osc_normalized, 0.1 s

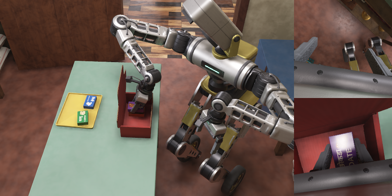R 359 -241 51, 27 -32 -91, -76 -65 0, 49. L 342 160 130, 16 -7 -99, -42 -91 0, 110. Base. Camera 1086 559 1190, -50 -49 -71, -69 72 -1

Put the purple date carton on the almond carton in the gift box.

[-0.002, 0.001, -0.022, 0.000, 0.000, 0.000, 0.16, 0.000, 0.000, 0.000, 0.000, 0.000, 0.000, -1.00, 0.000, 0.000, 0.000]
